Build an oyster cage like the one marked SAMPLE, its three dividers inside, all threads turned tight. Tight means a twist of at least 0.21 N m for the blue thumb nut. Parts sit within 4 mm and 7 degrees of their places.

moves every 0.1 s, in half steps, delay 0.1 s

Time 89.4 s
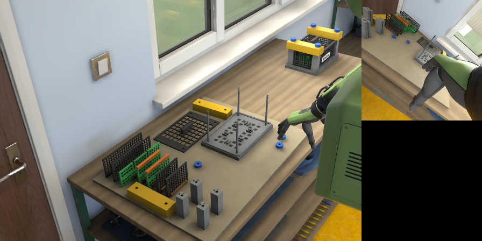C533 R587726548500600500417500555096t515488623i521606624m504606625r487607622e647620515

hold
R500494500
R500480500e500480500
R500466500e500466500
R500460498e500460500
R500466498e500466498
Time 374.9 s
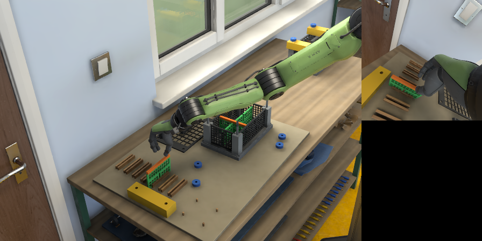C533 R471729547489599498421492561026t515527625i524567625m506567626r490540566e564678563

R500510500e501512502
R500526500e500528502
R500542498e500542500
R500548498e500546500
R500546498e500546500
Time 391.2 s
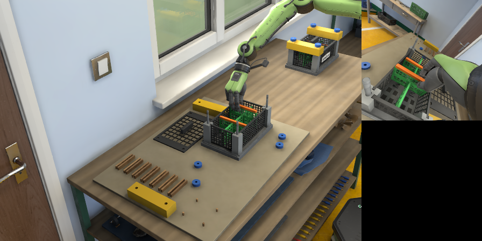C533 R544731614502599489441492420000t515539624i523554625m507554626r490543556e609641659

R500508498e500510500
R502510499e500510500
R500508500e500510500
R500508500e500510500
R500508500e500510500
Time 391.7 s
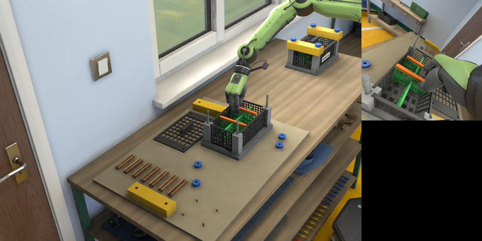C533 R544734614502599489441492420000t515539624i523554625m507554626r490543556e609644659

R500508500e500508500
R502508500e500508500
R502506500e500510500
R502506499e500510500
R500506500e500508498
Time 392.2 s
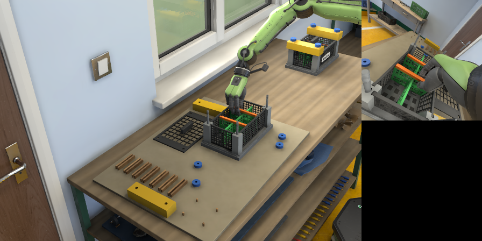C533 R544736614502599489441492420000t515539624i523554625m507554626r490543556e609646659

R500506500e500506498
R500504500e500506498
R500504498e500504500
Re500504500
R500502500
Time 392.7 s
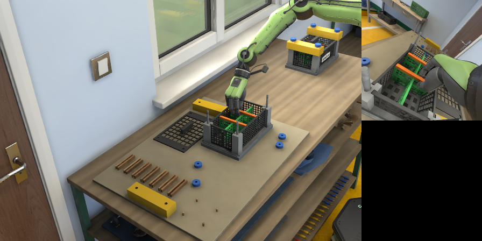C533 R544737614502599489441492420000t515539624i523554625m507554626r490543556e609647659

R500502500
hold
hold
hold
hold
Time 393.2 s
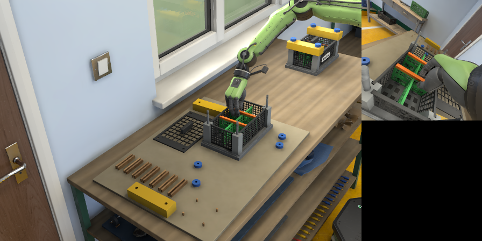C533 R544737614502599489441492420000t515539624i523554625m507554626r490543556e609648659

Rt500509497i499496498m499494497
Rt500502500i500499500m500499500
Rt500499500i500501500m500501500
Rt500498500i500502500m500503500
Rt500497500i500504500m500504500
Rt500495500i500506500m500507500r500500501
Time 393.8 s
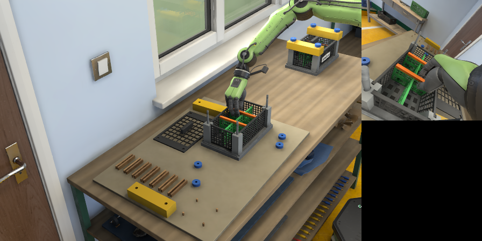C533 R544737614502599489441492420006t515536625i523557625m507557626r490543556e609648659

Rt500492499i500508500m500510499r500499505
Rm500507499r500497506
Rt500496500r500498507
Rr500499505
hold
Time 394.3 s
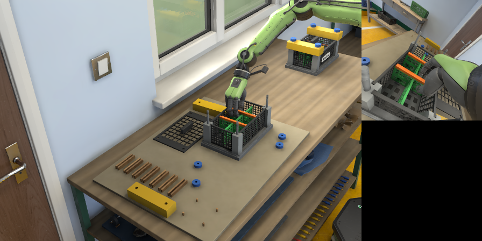C533 R544737614502599489441492420022t514528624i523565625m507565625r490540564e609648659

Rr500500502
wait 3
R500488500e500488500
R500470500e500470500
R502454500e500456500
R504446499e500452500
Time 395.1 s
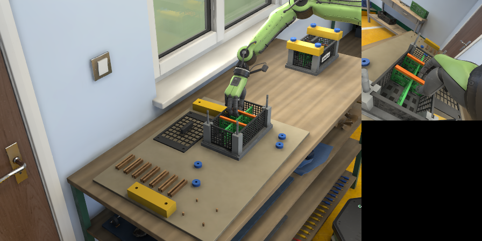C533 R543733614502599489441493420022t514528625i523565625m507566625r490540566e609642659

R504446499e500452498
R502454500e500454500
R502468500e500466500
hold
hold
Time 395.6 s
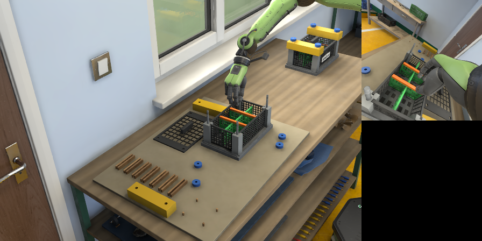C533 R544722614502599489441492420022t514528625i523565625m507566625r490540566e609632659

hold
hold
hold
B502500500
B512500500
